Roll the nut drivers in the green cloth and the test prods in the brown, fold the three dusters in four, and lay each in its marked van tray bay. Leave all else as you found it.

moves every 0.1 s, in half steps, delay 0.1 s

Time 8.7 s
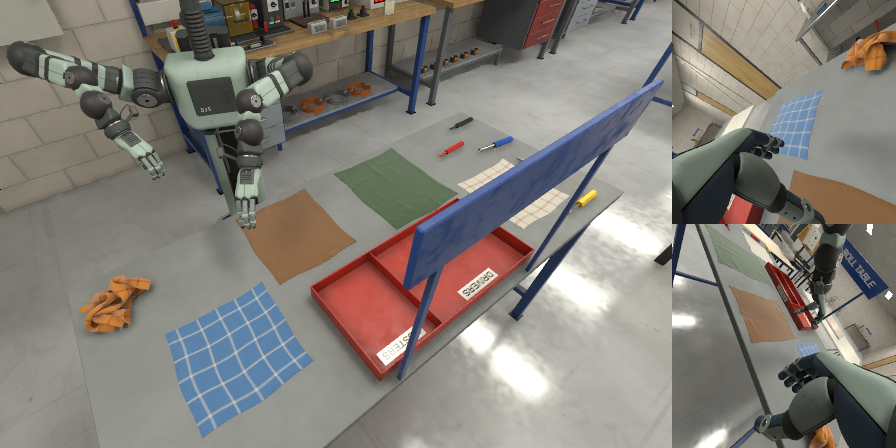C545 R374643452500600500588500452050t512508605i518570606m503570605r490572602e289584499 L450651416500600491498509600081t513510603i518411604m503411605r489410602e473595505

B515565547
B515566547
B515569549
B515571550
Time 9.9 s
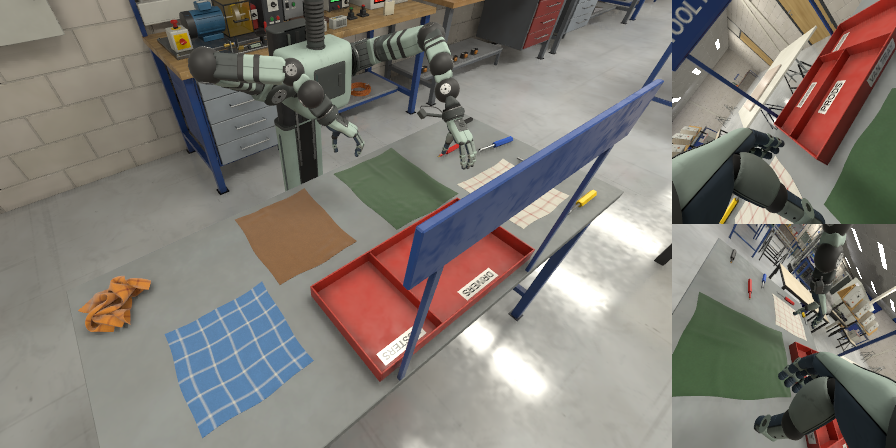C545 R517643480500600500600500495050t512508605i518570606m503570605r490572602e424584485 L601651481504600492454509589081t513510603i518411604m503411605r489410602e585595574

B513552537
B511547533
B510542530
B509536526
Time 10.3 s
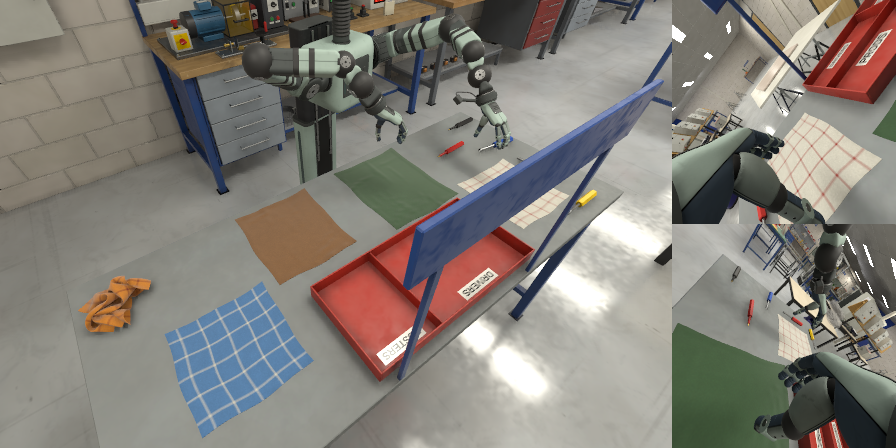C545 R545643494500600500600500505050t512508605i518571606m503570605r490572602e448584490 L628651503505600493446509584081t513510603i518411604m503411605r489410602e601595591

B508530522
B506524517
B504517513
B503510508
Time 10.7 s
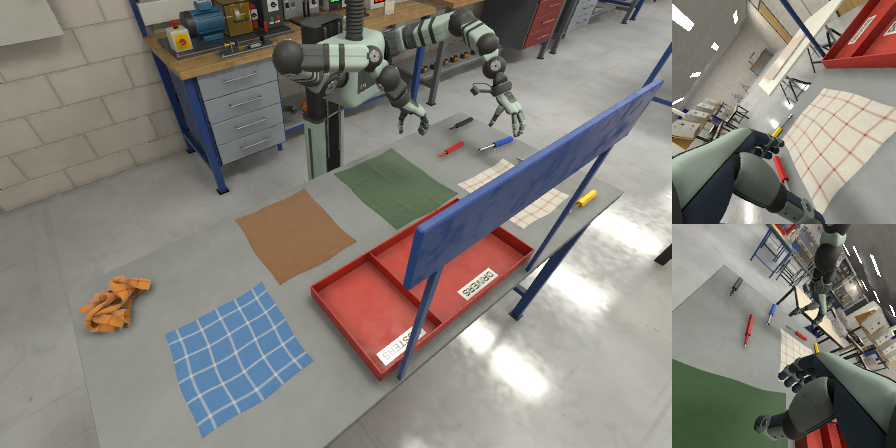C545 R563643505500600500599500511050t512508605i518571606m503570605r490572602e470584495 L645651519505600493441509580081t513510603i518411604m503411605r489410602e615595609

B501504503
hold
hold
hold
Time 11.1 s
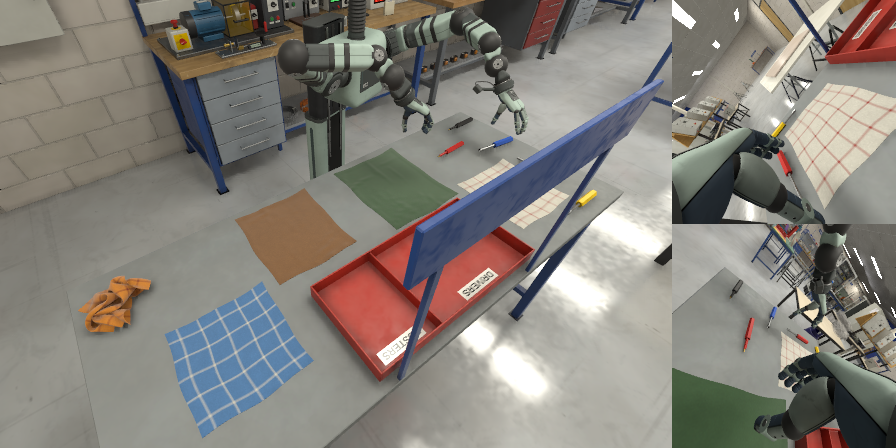C545 R564643505500600500599500512050t512508605i518571606m503570605r490572602e471584496 L646651520505600493440509580081t513510603i518411604m503411605r489410602e615595610

hold
hold
B502500500
B508500500
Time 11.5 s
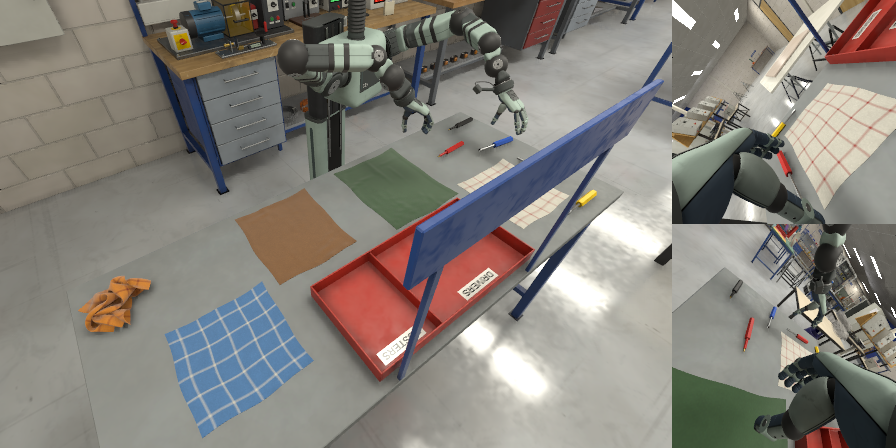C545 R564643505500600500599500512050t512508605i518571606m503570605r490572602e471584496 L646651520505600493440509580081t513510603i518411604m503411605r489410602e616595610

B517499500
B526498500
B533498499
B540498499
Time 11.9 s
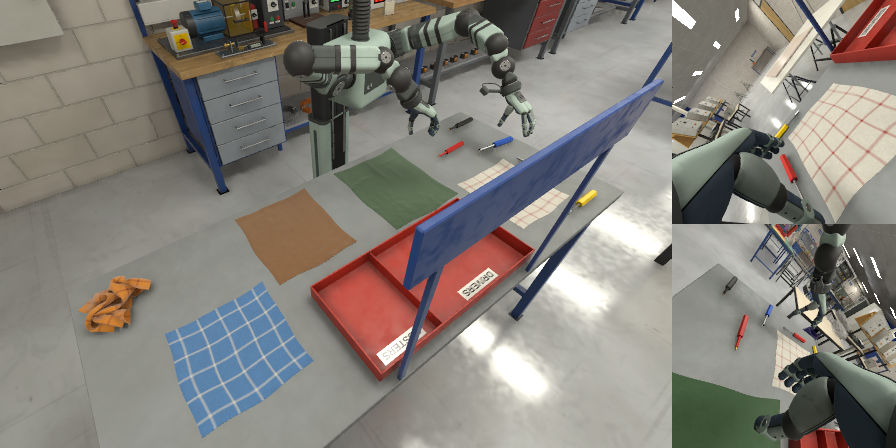C545 R572643498500600500599500512050t512508605i518571606m503570605r490572602e479584489 L654651513505600493440509580081t513510603i518411604m503411605r489410602e623595602

B546498499
B550498500
B551497500
B552497500
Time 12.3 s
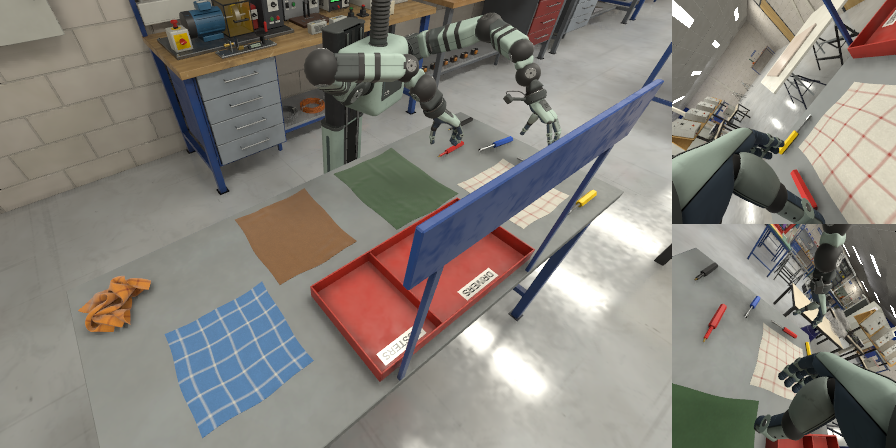C545 R586643486500600500599500512050t512508605i518571606m503570605r490572602e491584479 L668651501505600493441509580081t513510603i518411604m503411605r489410602e635595592

B551497499
B549498499
B545498499
B539498500
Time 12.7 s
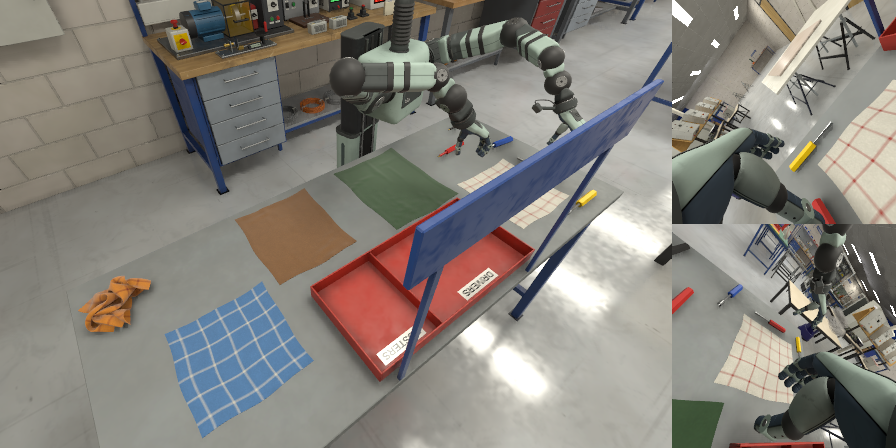C545 R602643471500600500599500512050t512508605i518571606m503570605r490572602e507584464 L684651486505600493441509580081t513510603i518411604m503411605r489410602e652595578

B532498500
B525499500
B516499500
B507499500
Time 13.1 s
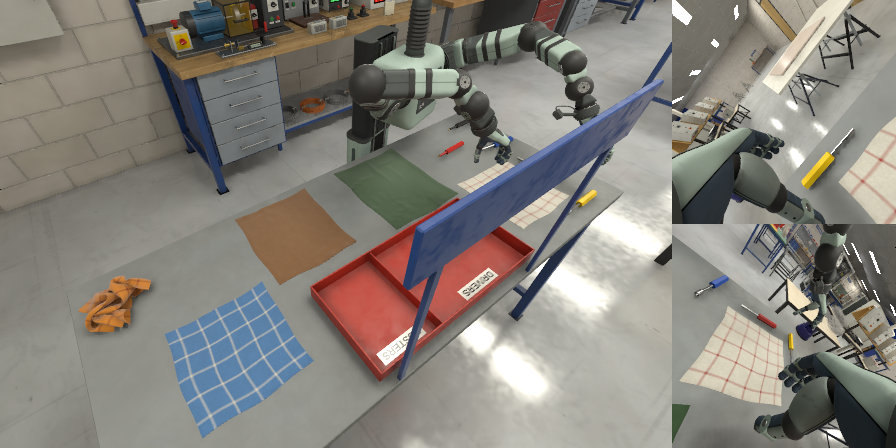C545 R612643463500600500599500512050t512508605i518571606m503570605r490572602e518584454 L694651477505600493441509580081t513510603i518411604m503411605r489410602e663594568

hold
hold
hold
hold
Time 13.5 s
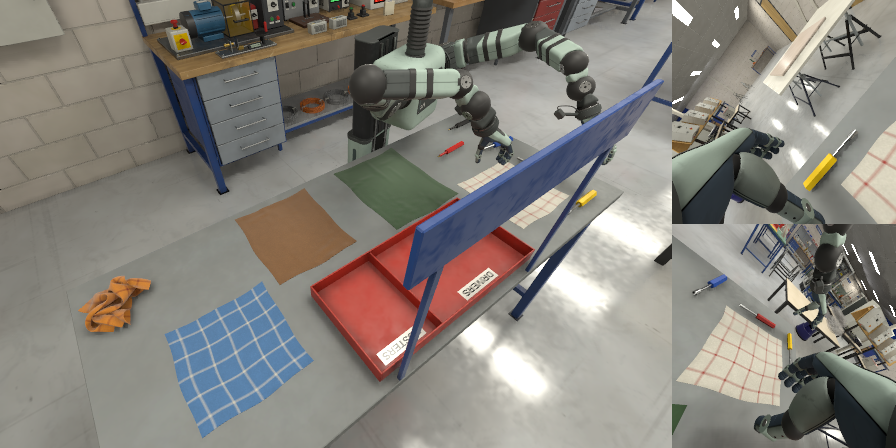C545 R612643463501600500599500512050t512508605i518571606m503570605r490572602e519584453 L694650477506600493441509580081t513510603i518411604m503411605r489410602e664594567

hold
hold
hold
hold
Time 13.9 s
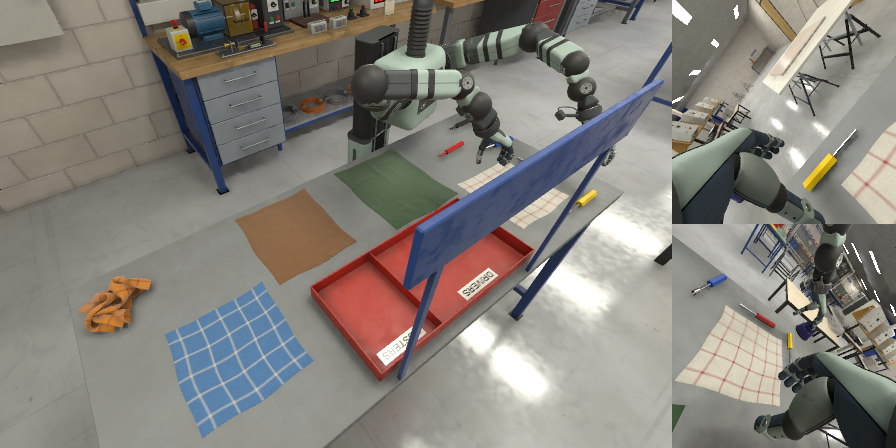C545 R612643462500600500599500512050t512508605i518571606m503570605r490572602e519584453 L694651477505600493441509580081t513510603i518411604m503411605r489410602e664595567

hold
L506514492t500499500i500501500m500501500r500501500
L514528479501500502500t500496501i500504501m500504500r500505500
L517534474503502501500t500493501i500507501m500508500r500508500
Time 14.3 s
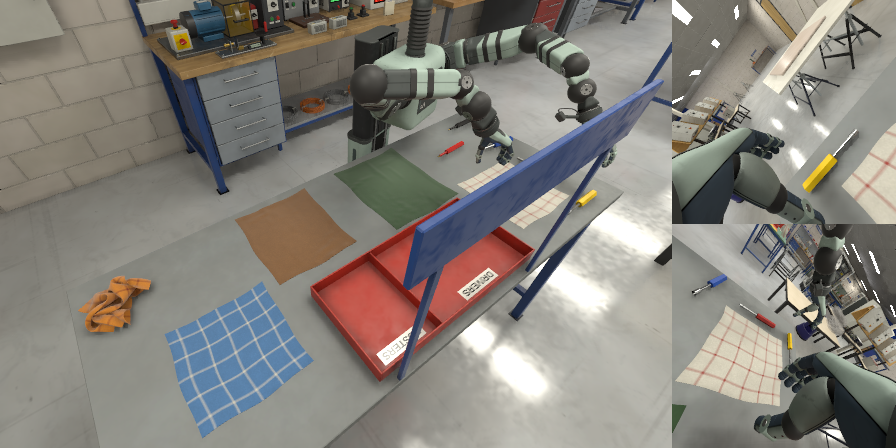C545 R612643462500600500599500512050t512508605i518571606m503570605r490572602e519584453 L695653475505600493441509580081t513510603i518412605m503411605r489411602e664595565

L515534474503502501500t500490501i500509501m500510500r500510500
L513534475t500489500i500511500m500511500r500510500
L513532477500500500500t500489500i500511500m500511500r500511500
L515532476501500502500t500496500i500502500m500501500r500505500
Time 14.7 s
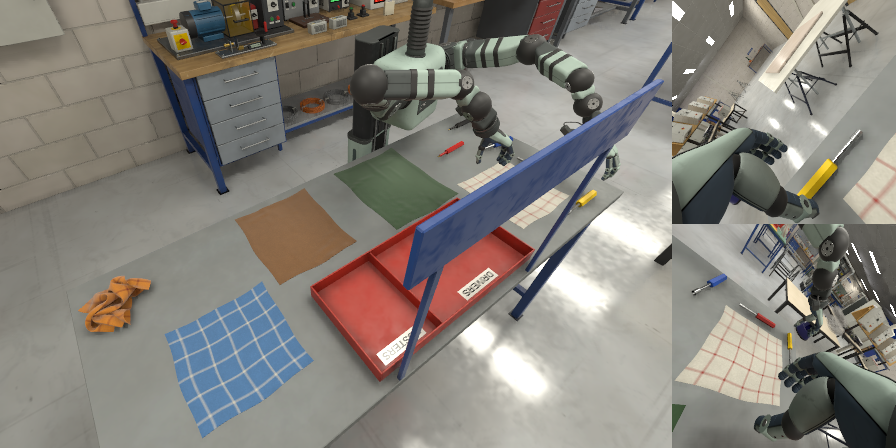C545 R612643462500600500599500512050t512508605i518571606m503570605r490572602e519584453 L699661468504600495441506581059t513496604i518425605m503425605r490424602e660603555

L516534478t500485500i500508500m500505500r500505500
L510532484t500497500i500502500m500502500r500501500
L503530495t500494500r500502500
L500528500t500504500i500499500m500502500
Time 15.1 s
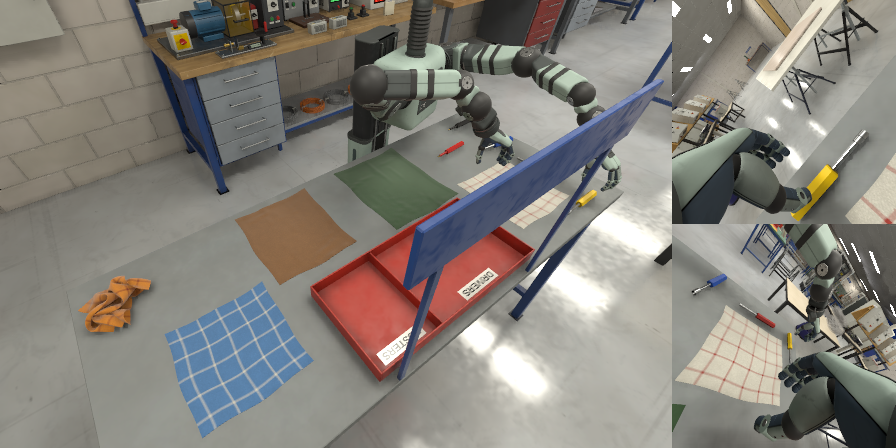C545 R612643462500600500599500511050t512508605i518571606m503570605r490572602e519584453 L702669464503600495441505581047t513489605i518430606m503428605r490428602e657609549

L501528502500500500500
L503530501
L502528499
L499526503
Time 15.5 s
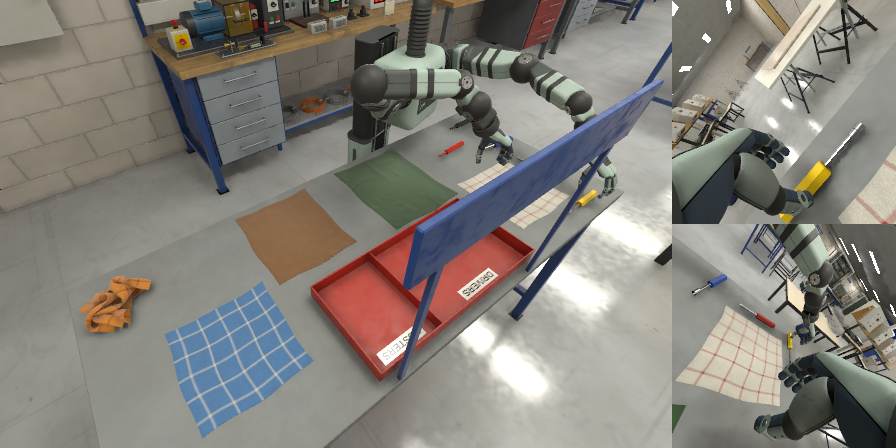C545 R612643462500600500599500512050t512508605i518571606m503570605r490572602e519584453 L702675464503600496441505581050t513491605i518429606m503429605r490429602e657613547

L499522504
L499522504
L497520503
L497512505
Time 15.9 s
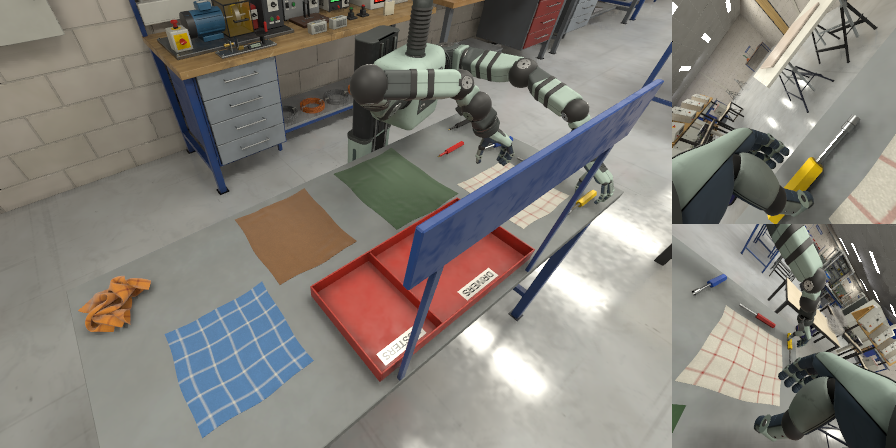C545 R612643462500600500599500512050t512508605i518571606m503570605r490572602e519584453 L702680463503600496441505581050t513492605i518429606m503429605r490429602e656616546

hold
hold
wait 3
L499500504
L499502504
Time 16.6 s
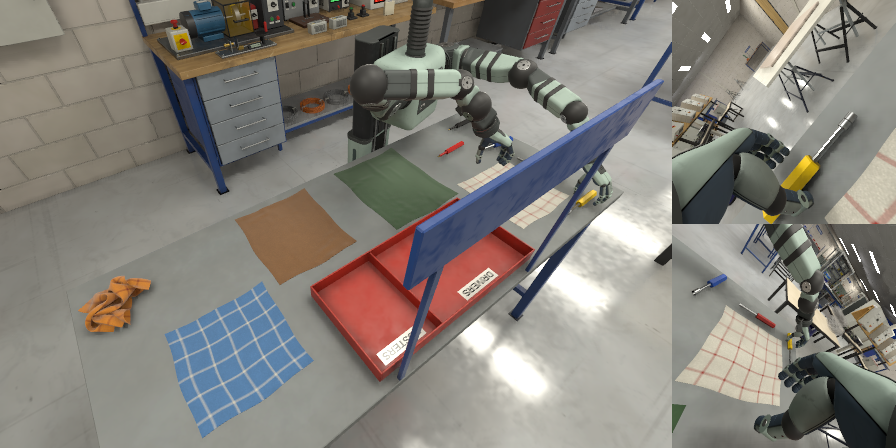C545 R612643462500600500599500512050t512508605i518571606m503570605r490572602e519584453 L702681463503600496441505581050t513492605i518429606m503429605r490429602e657617547

L497506503
L497506503
L499504504
L499504504
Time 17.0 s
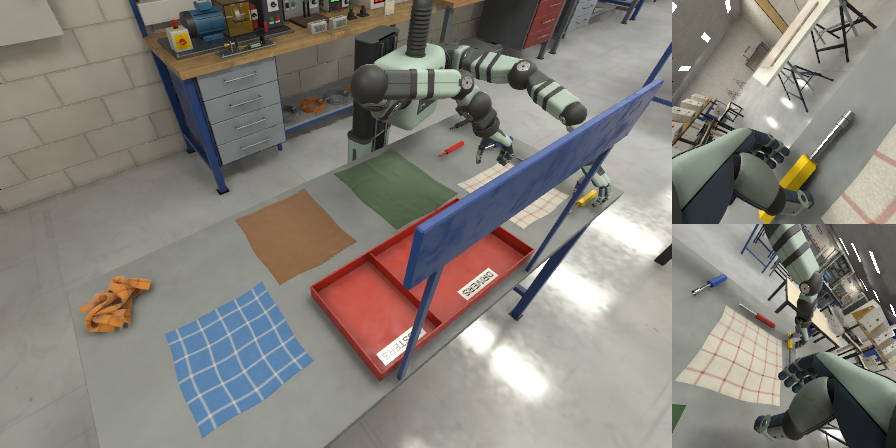C545 R612643462500600500599500512050t512508605i518571606m503570605r490572602e519584453 L702683463503600496441505581050t513492605i518429606m503429605r490429602e656618546

L497504505
L497504505
L499504504
L499504504
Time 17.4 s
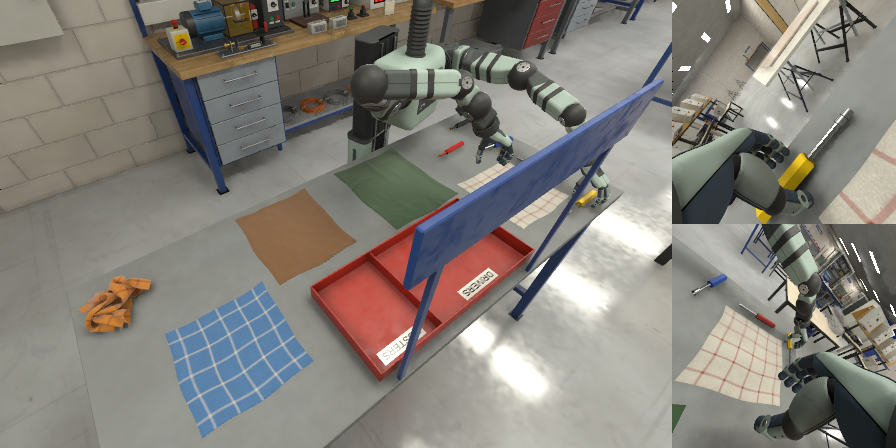C545 R612643462500600500599500512050t512508605i518571606m503570605r490572602e519584453 L702684463503600496441505581050t513492605i518429606m503429605r490429602e656619546

L499504504
L499506504
L497506505499502498500
L497504505
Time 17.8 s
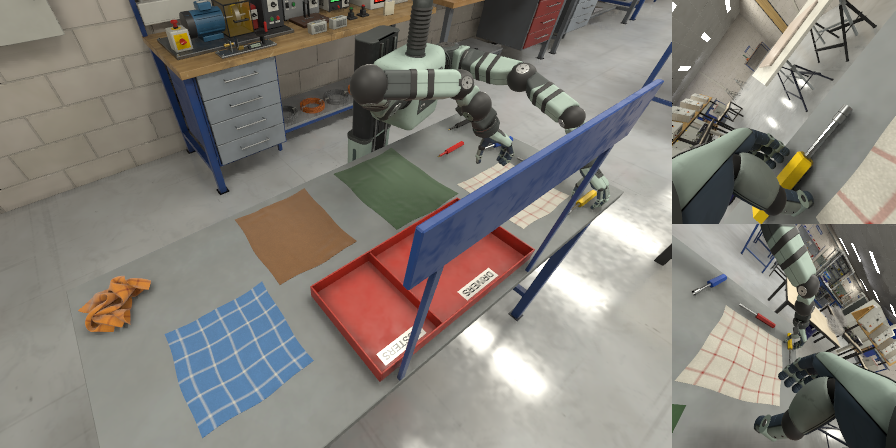C545 R612643462500600500599500512050t512508605i518571606m503570605r490572602e519584453 L702685463503600496442505581050t513492605i518429606m503429605r490429602e656620546

L499498504500500500500
hold
hold
hold
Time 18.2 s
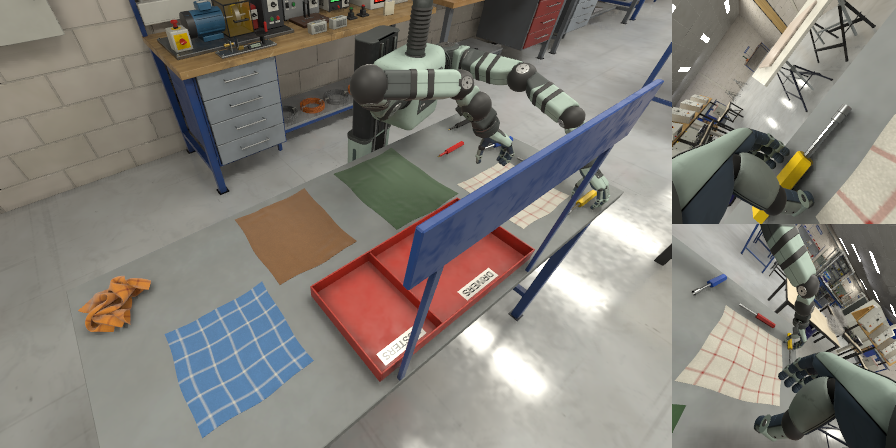C545 R612643462500600500599500512050t512508605i518571606m503570605r490572602e519584453 L702685463503600496442505581050t513492605i518429606m503429605r490429602e656619546

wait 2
L497498505t500498500i500502500m500503500r500503500
L497496505t500496500i500505500m500505500r500505500
Lm500505500r500505500
Lt500496500i500505500m500505500r500505500
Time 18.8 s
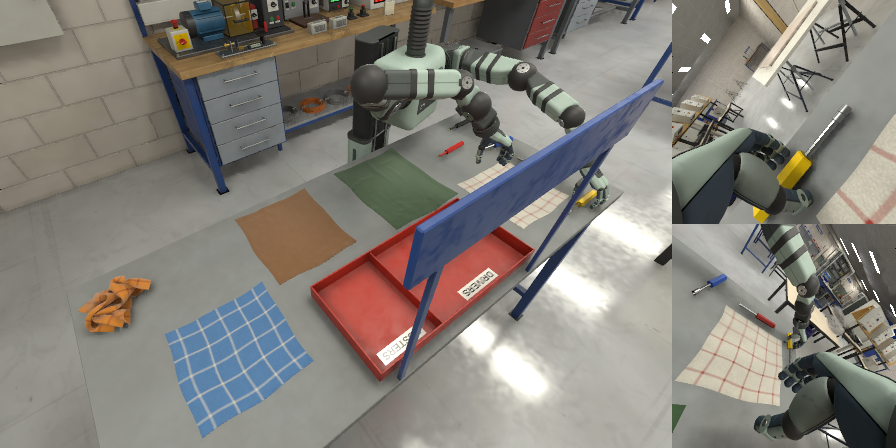C545 R612643462500600500599500512050t512508605i518571606m503570605r490572602e519584453 L702685463503600496442505581045t513490605i518432606m504433605r490432602e657619546

Lt500496500i500505500m500505500r500505500
Lt500496500i500506500m500505500r500505500
Lt499496500i500506500m500505500r500505500
Lt499495500i500506500m500505500r500505500
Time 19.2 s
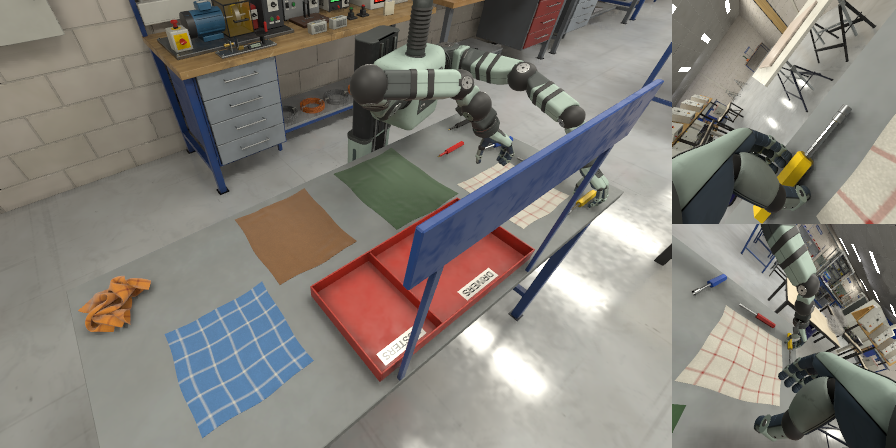C545 R612643462500600500599500512050t512508605i518571606m503570605r490572602e519584453 L702685463503600496442505581034t513485605i518439606m504439605r490438602e657619546

Lt500495500i500506500m500505500r500505500
Lt500495500i500506500m500505500r500505500
Lt500495500i500506500m500505500r500505500
Lt500494500m500505500r500505500
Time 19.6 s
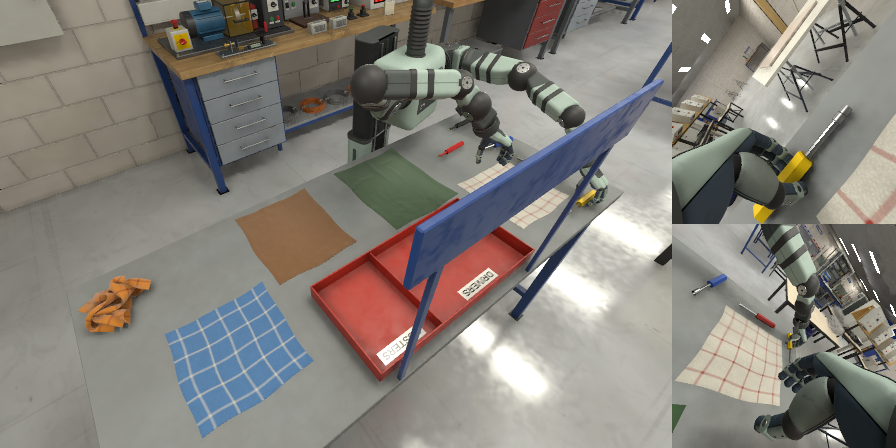C545 R612643462500600500599500512050t512508605i518571606m503570605r490572602e519584453 L702685463503600496442505581023t513480605i518445606m504445606r490445602e657619546

Lt500499500i500501500m500506500r500505500
Lt501492498i500505498m500502499r500506500
Lt501484495i500510497m500503498r500502499
Lt502476492i499513495m500504497r500503499
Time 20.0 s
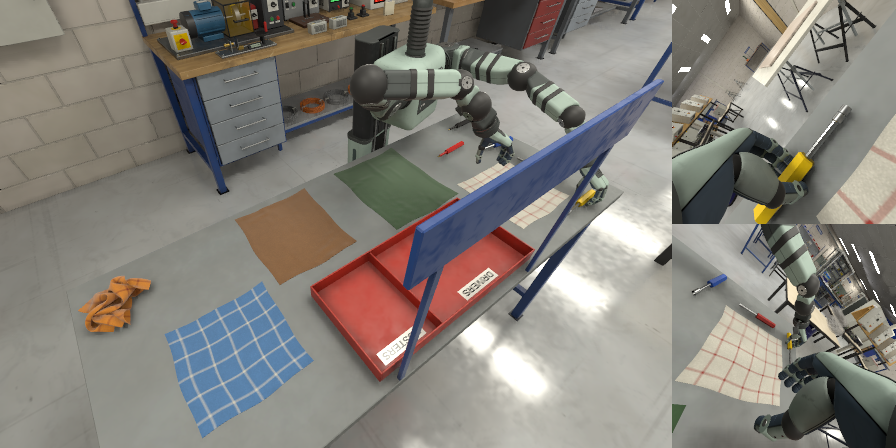C545 R612643462500600500599500512050t512508605i518571606m503570605r490572602e519584453 L702685463503600496442505581020t513480605i518447606m504447605r489449603e657619546

Lr500503499
Lt501479493i499514495m500506497r500503499
Lt500480494m500506498
hold
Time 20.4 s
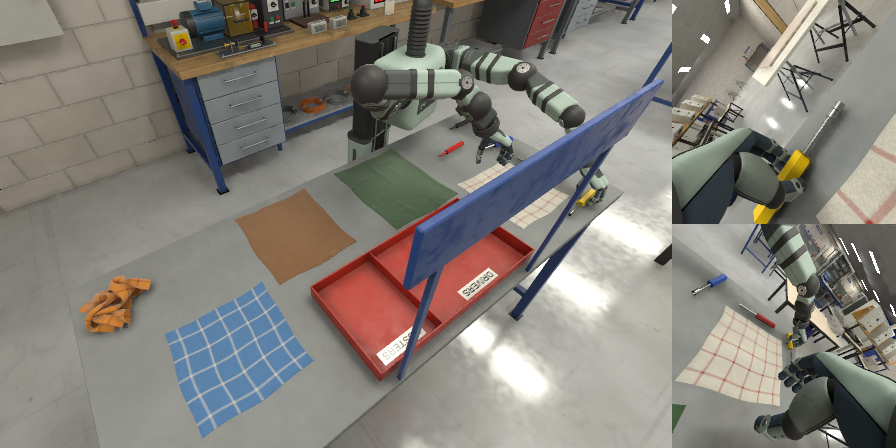C545 R612643462500600500599500512050t512508605i518571606m503570605r490572602e519584453 L702685463503600496442505581018t514477604i517447606m503447605r489449602e657619546

hold
L499488504
L499480504
L499474504
L497474505
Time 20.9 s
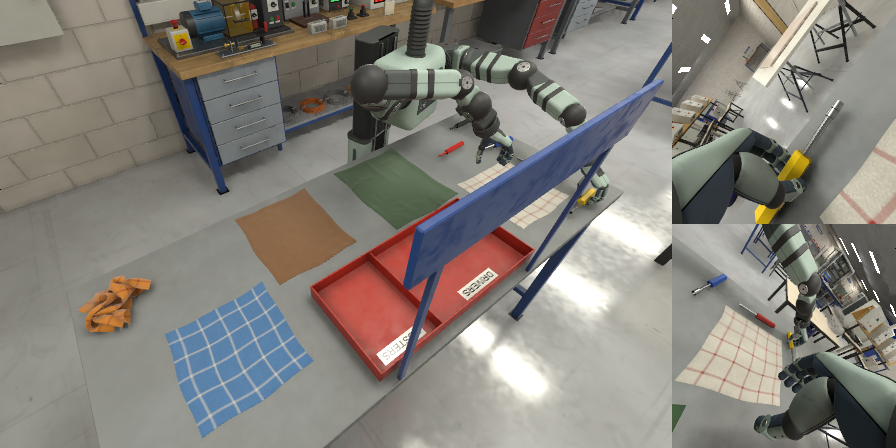C545 R612643462500600500599500512050t512508605i518571606m503570605r490572602e519584453 L702682463503600496442505581018t514478604i517447605m503447605r489449602e657617547

L497474505
R501498504 L500474506
R509500508500498500500 L502468520500498500500
R517502513500494500500 L505462536500496500500t499480494
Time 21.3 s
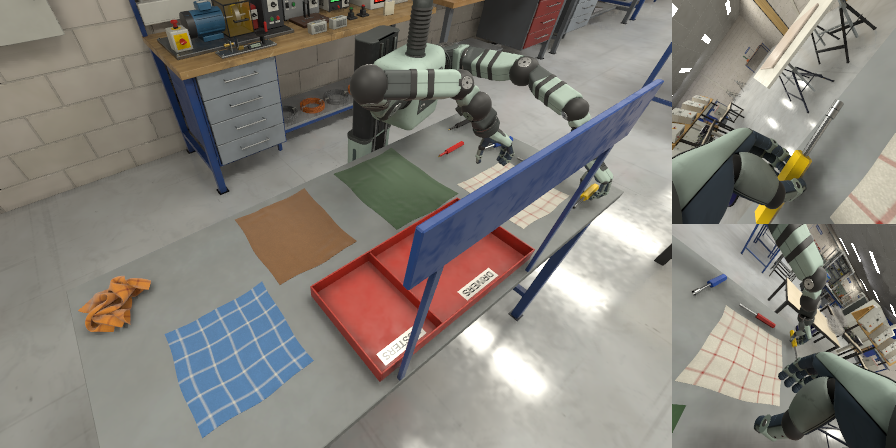C545 R612643462500600500599500512050t512508605i518571606m503570605r490572602e519584453 L702678464503600496442506581018t514478604i517447605m503447605r489449602e657614547

R520504517500492500500 L508458546500494500500
R520504517500494500500 L507458546
R519502513500494500500 L505460542500496500500
R519502513500494500500 L507460542500494500500
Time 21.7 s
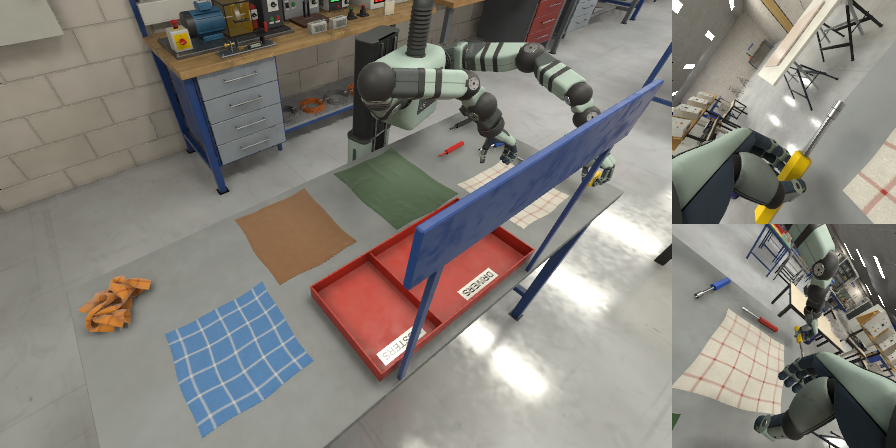C545 R616644465500600500599500516050t512508605i518571606m503570605r490572602e524582453 L704669472503600496439505579018t513478604i517448605m503447605r489449602e662606557

R519504513500494500500 L507458542
R519504515499494498500 L507458542501496502500
R519502515499492498500 L508460544501494502500
R522502516500492500500 L507460546500494500500
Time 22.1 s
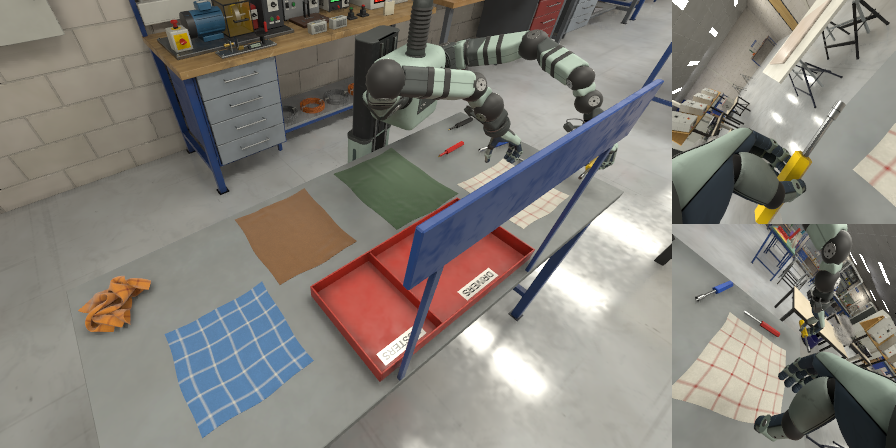C545 R621645467500600500598500521050t512508605i518571606m503570605r490572602e529581453 L706661480503600496436505577018t513478604i517448605m503447605r489449602e665599565

R537506524500490500500 L508472552500494500500e514488542
R555510533500488500500 L513482561503494501500e515494546
R563512538500488500500 L519488565503494501500
R563510538500486500500 L517486564501492502500
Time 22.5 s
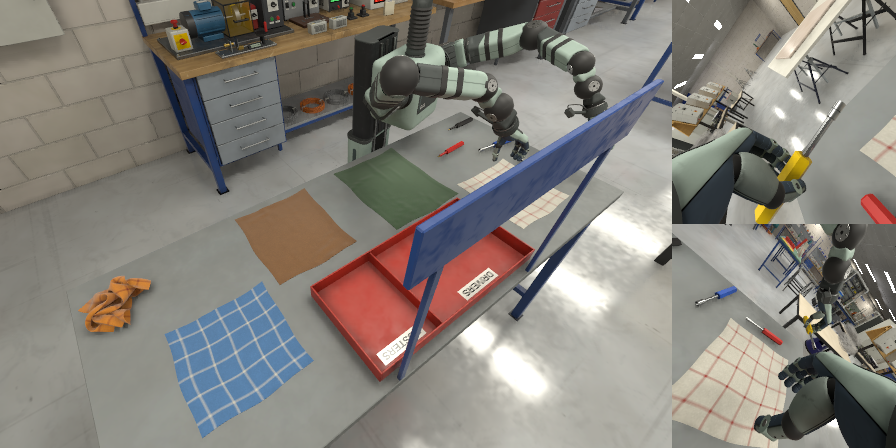C545 R629647472500600500596500528050t512508605i518571606m503570605r490572602e539579454 L708655491503600497433505574018t513478604i517448605m503447605r489449602e668595575

R561510539499486498500 L515486567501492502500t499479493i500513496r501503499
R560508537499486498500 L513486565503492501500
R560510537500486500500 L513486565503492501500
R560510537500486500500 L514488563503492503500
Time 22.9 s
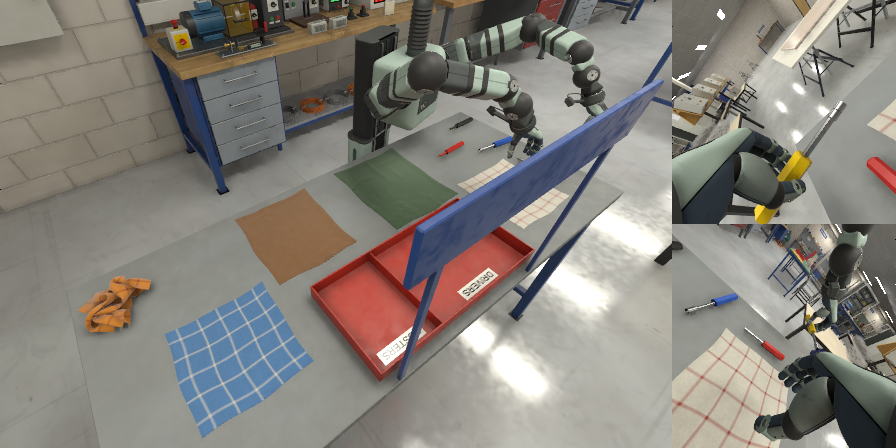C545 R645650481500600500592500539050t512508605i518571606m503570605r490572602e559579458 L712652507502600498428503569018t512478604i518448606m503447605r490448602e670593590

R560510537499488498500 L516488562503492503500
R562510535499488498500 L514486563503492501500
R560510535500486500500 L512484563503492501500
R558510536499486498500 L512486561501494502500e501506542
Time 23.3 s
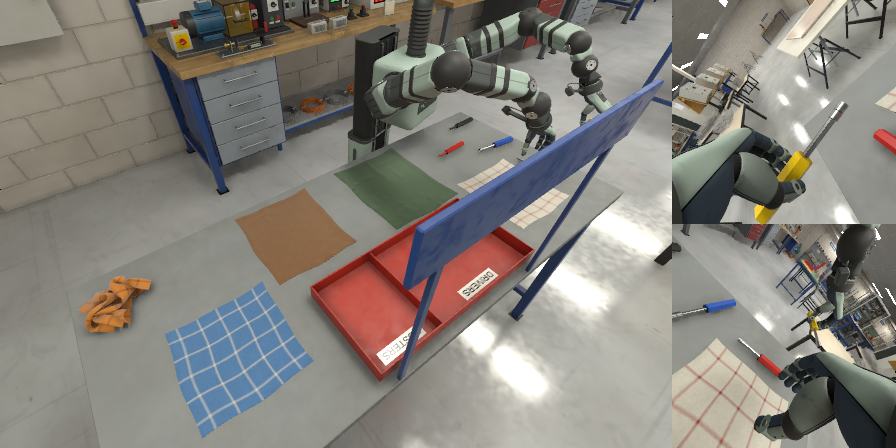C545 R659652489499600500587501548050t512508605i518571606m503570605r490572602e573582464 L715650521500600499424501565018t512478604i518448606m503447605r490448602e670591600

R548514531499490498500 L507492546e502510533
R538520526500494500500 L501496529
R534522521500494500500 L499496521502498499500
R533522519501494497500 L497498522
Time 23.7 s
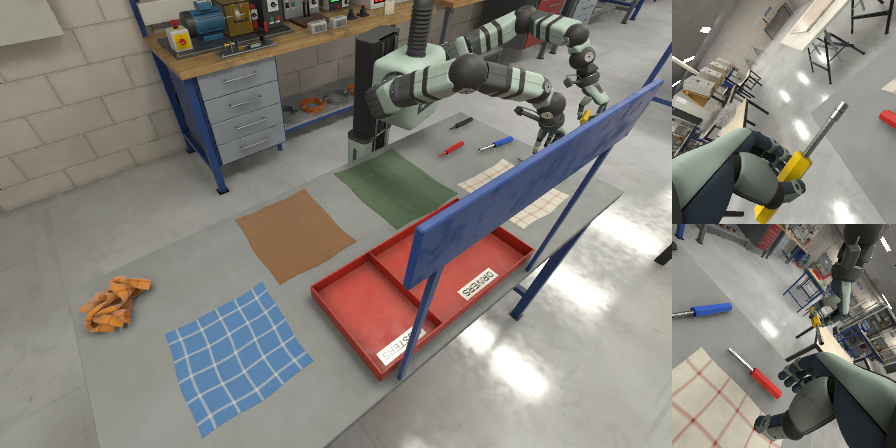C545 R669656496499600500584501555050t512508605i518571606m503570605r490572602e584586470 L717648530500600499423500563018t512478604i518448606m503447605r490448602e670593607

R534520521501494497500 L497498522
R533520523500494500500 L497498522
R533522523500494500500 L497498524
R535522522499494498500 L497496524
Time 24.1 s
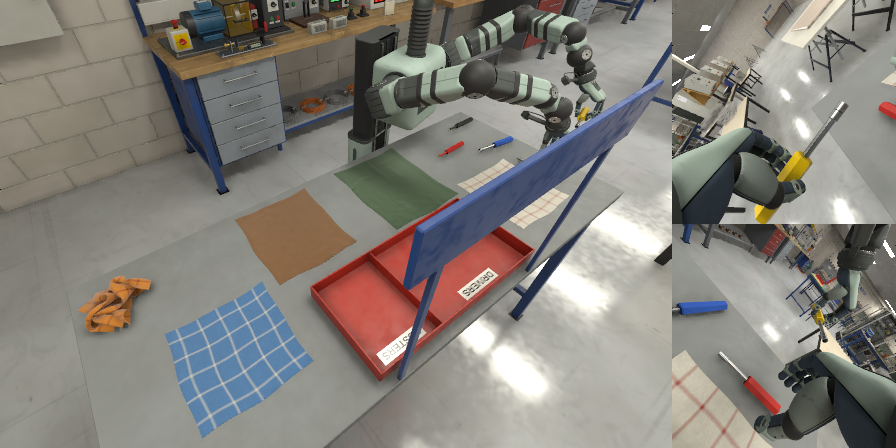C545 R677661500499600500581500559050t512508605i518571606m503570605r490572602e592592475 L717649535500600500422500563018t512478604i518448606m503447605r490448602e669593612

R535522522499494498500 L497496522
R530518520 L498498520t501479494
R516510512500498500500 L498498513
hold
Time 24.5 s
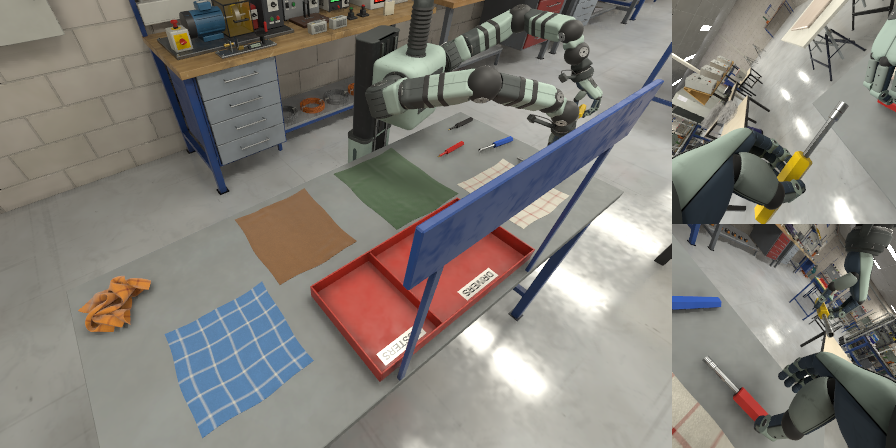C545 R685665504500600500579500561050t512508605i518571606m503570605r490572602e598597480 L717649539500600500422500563018t512478604i518448606m503447605r490448602e669594615

hold
hold
hold
hold
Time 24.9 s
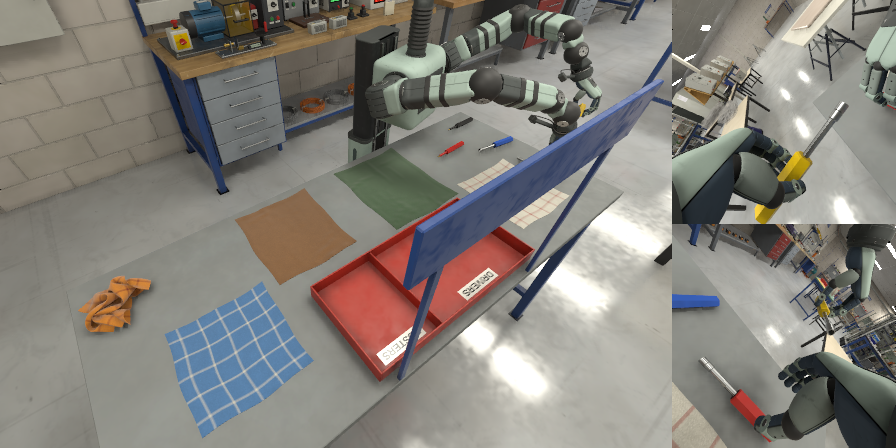C545 R685666505500600500579500562050t512508605i518571606m503570605r490572602e598598481 L717648540500600500422500563018t512478605i518448606m503447605r490448602e669594615

R499500503 L497498499
hold
L495496497
hold
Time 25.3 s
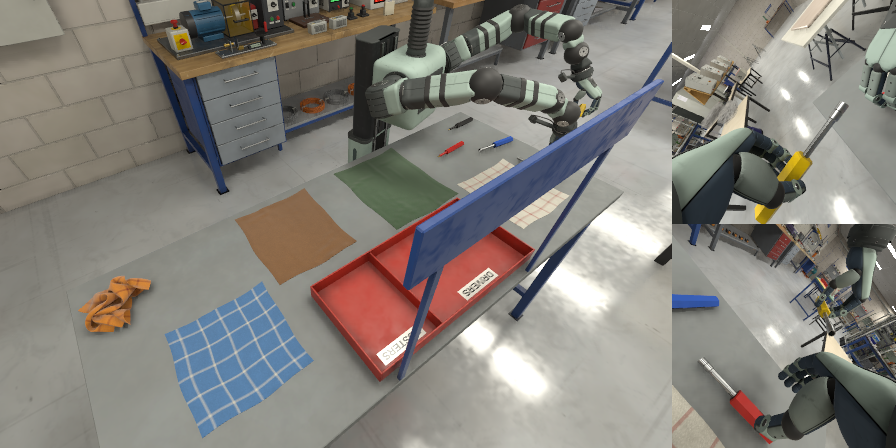C545 R686666505500600500579500562050t512508605i518571606m503570605r490572602e599598482 L717649540499600500422500563018t512478605i518448606m503447605r490448602e669594615

hold
hold
R499512498t500503500i500498500m500498500r500497500
R501526496t500508500i500496500
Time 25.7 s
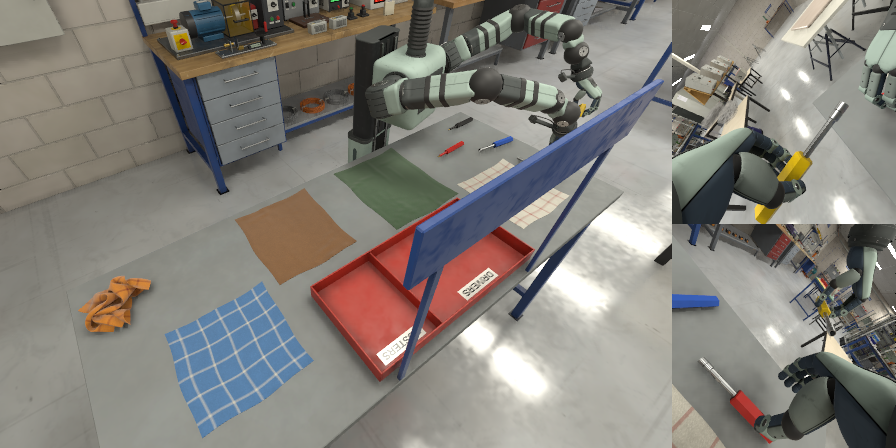C545 R686666505500600500579500562050t512508605i518570606m503570605r490571602e599599482 L717648539499600500422500563018t512478605i518448606m503447605r490448602e669594615

R500534494t500501500i500499500r500499500
R502532493t500504500i500498500m500498500r500499500
R502532493t500498500i500500499m500499500 Lt502479494
R501532496499498498500
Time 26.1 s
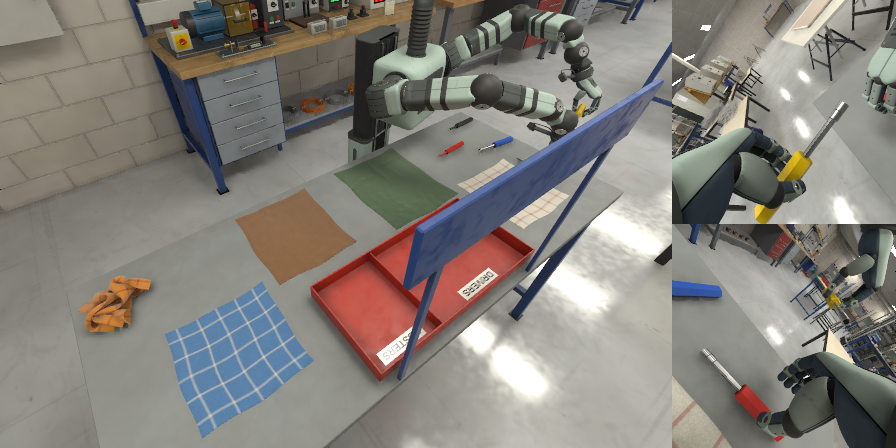C545 R687674504500600500579500562043t513512605i518568606m503568605r490569602e601604482 L717648539499600500422500563018t512478605i518448606m503447605r490448602e669594615

R499528498i500501500
R497524499
R496520499
R496520499
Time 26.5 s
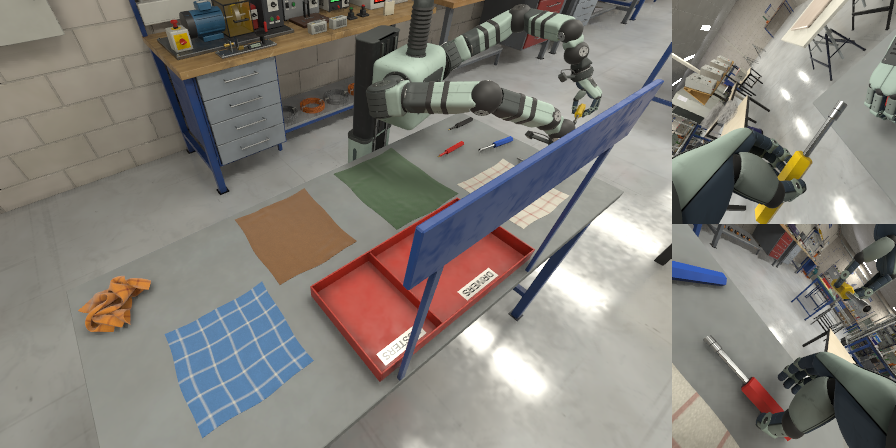C545 R687680503500600500578500563045t512511605i518569605m503568605r490569602e602607482 L717648539499600500422500563018t513478605i518448606m503447605r490448602e669594615

R496512501
hold
hold
hold
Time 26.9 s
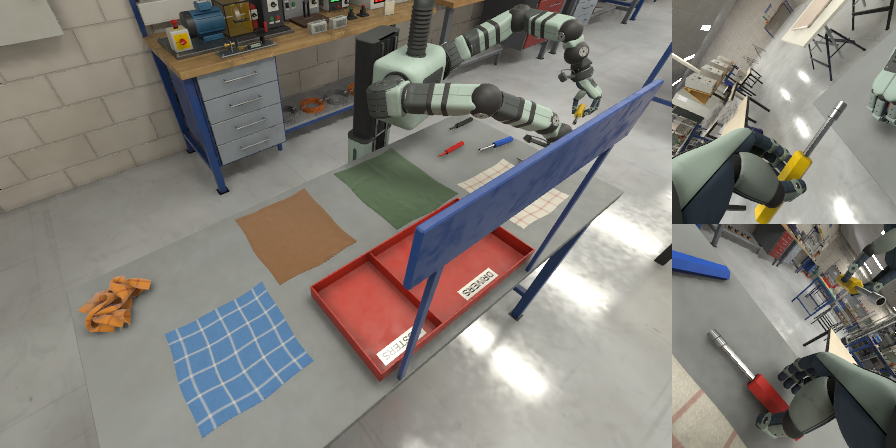C545 R687682503500600500578500562045t512511605i518569605m503568605r490569602e602609482 L717648539499600500422500563018t513478605i518448606m503447605r490448602e669594615

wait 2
R497500499
R497504499
R496506499
R496506499500502500500
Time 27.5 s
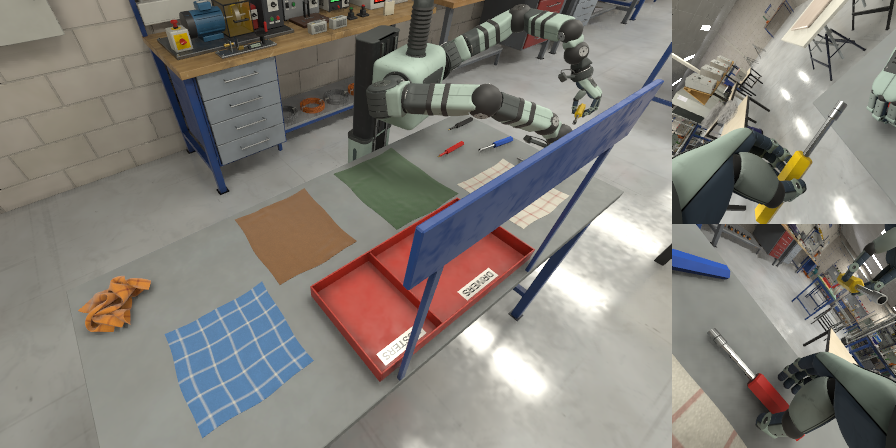C545 R687683503500600500578500563045t512511605i518569605m503568605r490569602e602609482 L717648539499600500422500563018t513478605i518448606m503447605r490448602e669594615

R496506499
R496508499
R496508499
R496506499
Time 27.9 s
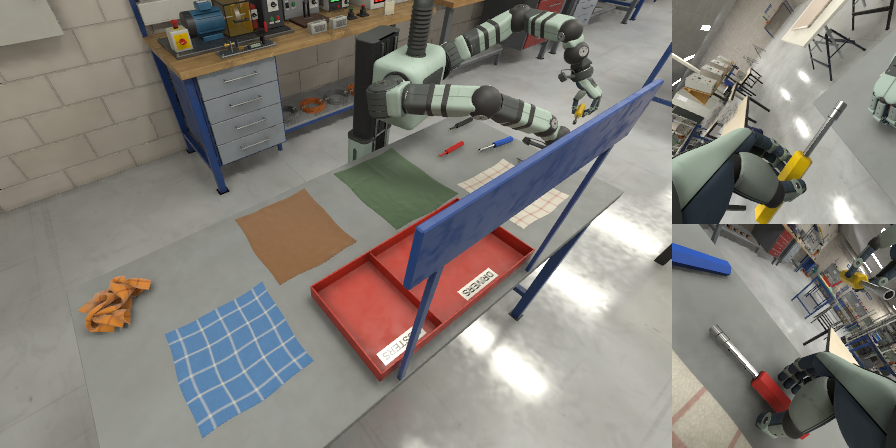C545 R687685503500600500579500562045t512511605i518569605m503568605r490569602e602610482 L717648539499600500422500563018t513478605i518448606m503447605r490448602e669594615

R496506499
R497506499
R496498499m500501500
hold
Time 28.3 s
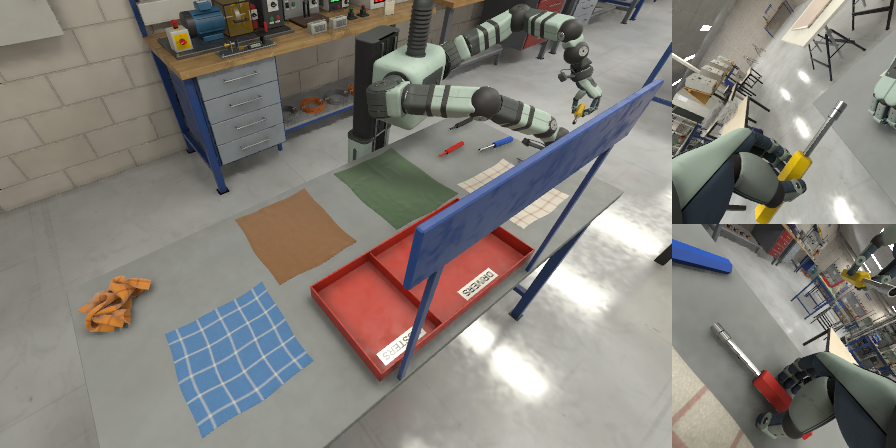C545 R687685503500600500579500562045t513510605i518568605m503568605r490569602e602611482 L717648539500600500422500563018t513478605i518448606m503447605r490448602e669594615

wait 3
Ri500499500
Rt500502500i500498500m500498500r500498500
Rt500505500i500495500m500495500r500495500
R498496501i500495500r500495500
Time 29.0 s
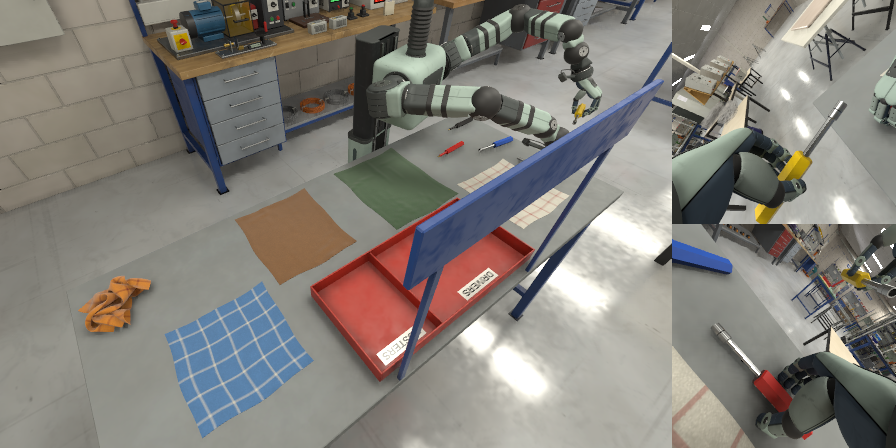C545 R687685503500600500579500562042t513512605i518567605m503566605r490567602e602611482 L717648539499600500422500563018t513478605i518448606m503447605r490448602e669594615

Rt500505500i500495500m500495500r500495500
Rt500505500i500495500m500495500r500495500
R496498499i500495500m500495500r500495500
Rt500505500i500494500m500495500r500495500
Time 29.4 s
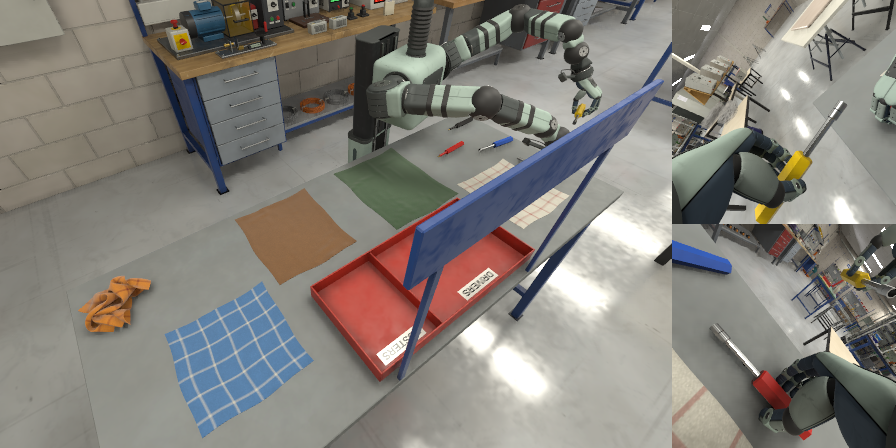C545 R687685503500600500579500562031t513517605i518561605m504561605r490561602e602611482 L717648539499600500422500563018t513478605i518448606m503447605r490448602e669594615

Rt500505500i500494500m500495500r500495500
Rt500505500i500494500m500495500r500495500
Rt500505500i500494500m500495500r500495500
Rt500500499i500494500m500495500r500494500
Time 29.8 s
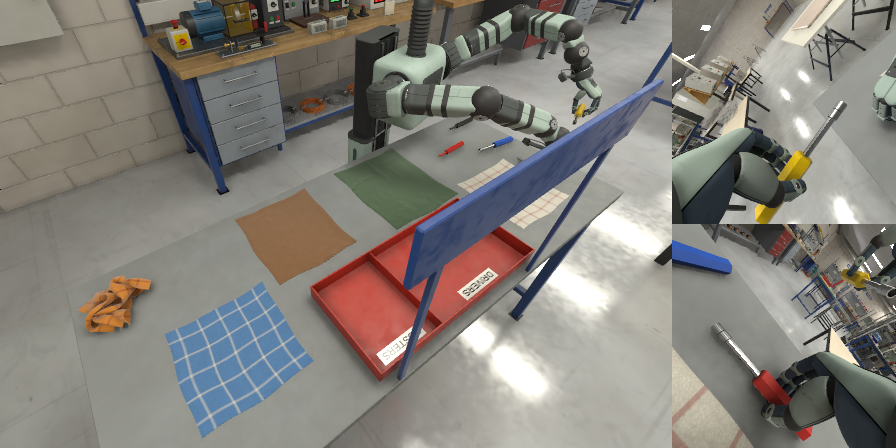C545 R687685503500600500579500562021t513521605i518555606m504555605r490556602e602610482 L717648539499600500422500563018t513478605i518448606m503447605r490448602e669594615

Rt500505499i500497499m500499500r500499500
Rt501513497i500494498m500499499r500498499
Rt501522493i500492496m500498498r500497499
Rt501523493i499490496m500496498
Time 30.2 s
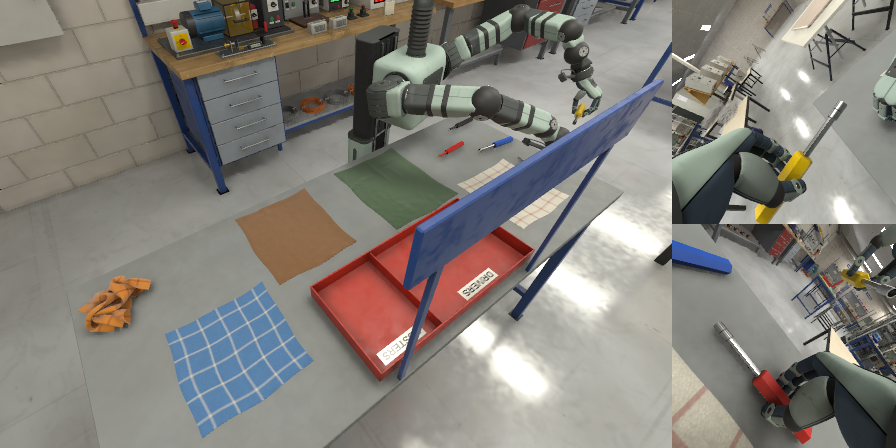C545 R687685503500600500579500562019t513522605i518553606m503554605r489554602e602610482 L717648539499600500422500563018t513478605i518448606m503447605r490448602e669594615

Ri499488496m500494498
Rt500519494
Ri500487496r501496498
hold
